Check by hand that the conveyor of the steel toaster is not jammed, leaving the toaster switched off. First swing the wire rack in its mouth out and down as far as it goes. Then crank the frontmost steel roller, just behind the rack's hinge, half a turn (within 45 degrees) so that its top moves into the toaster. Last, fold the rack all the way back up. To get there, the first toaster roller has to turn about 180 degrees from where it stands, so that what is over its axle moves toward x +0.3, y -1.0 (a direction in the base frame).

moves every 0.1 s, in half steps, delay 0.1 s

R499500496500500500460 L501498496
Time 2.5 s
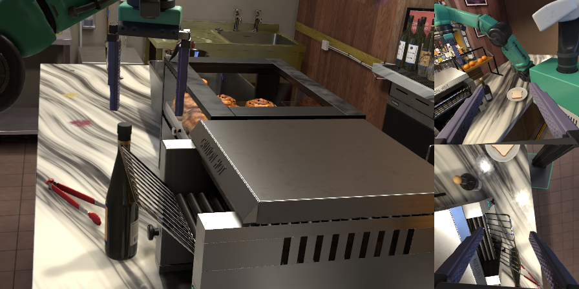C521 R482568446500600500400500502080e442544395 L372563436586518451449513415080e288596417

R498502502500500498460
R494506511501498496460
R485514526502496490477 L498500498
R476524544503492484500e451506524
R469532560504490478500e442510530
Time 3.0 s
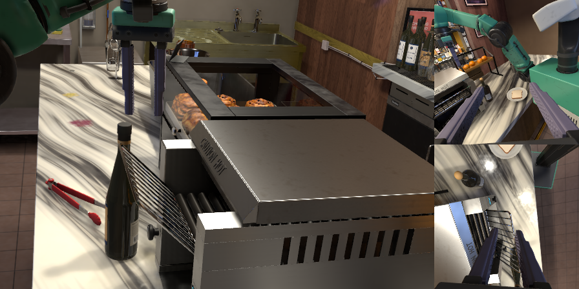C521 R480571451505600501400505500030e439544396 L372562436585518451449512415080e288596417

R465540571503488474500e444514529
R464544577503488472500e448518527
R466544577505488472500
R468544576505488474500
R471546574505488474500e466528531
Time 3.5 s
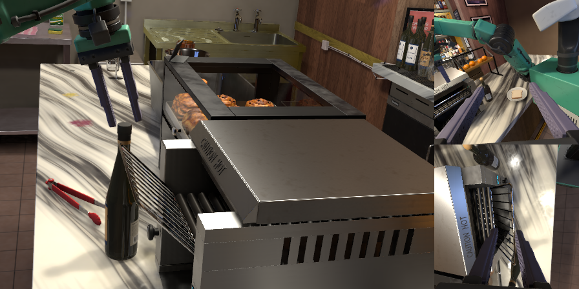C521 R471582471529596505405529489030e424548404 L371563436586518451449512415080e288596417

R473550574505488474500e475528528
R475550575505488474500e487528530
R480550570504488476500e494528532
R485548560503490480500e499530530
R492538545505492485500e501526527
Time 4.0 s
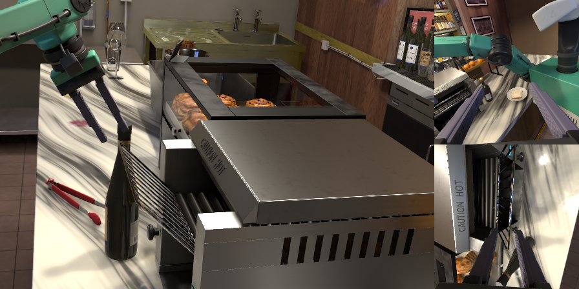C521 R464596492550586511416551480030e418556412 L372563436586518452449513415080e288596417

R497524528504494490500
R500510510
hold
R501498496
R501498496
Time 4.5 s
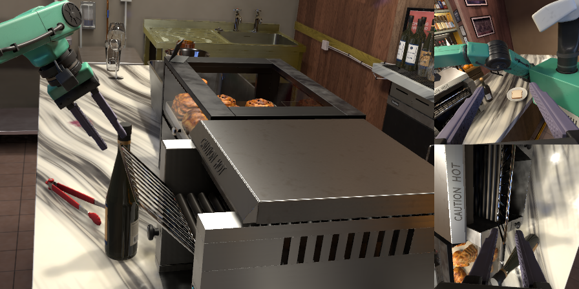C521 R463601497554583514420556478030e418560416 L372562436586518451449513415080e288596417

R503500496500500498500
hold
hold
R507504497
R511512498
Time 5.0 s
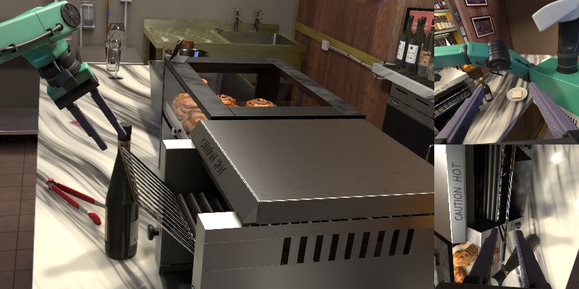C521 R463602498555582515421557478030e417560416 L372563436586518451449513415080e288596417

R518522499
R522526502
R518524501
R512516500
hold
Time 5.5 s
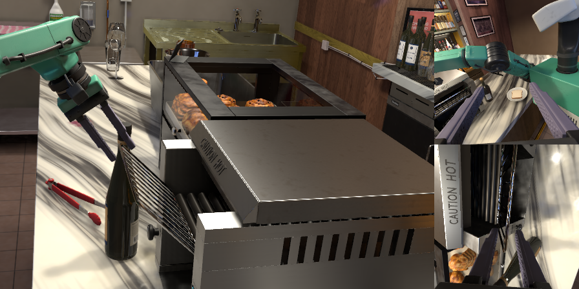C521 R467608499555582514420557478030e418561417 L372563436586518451449512415080e288596417

hold
R501498494500500500470
hold
hold
hold
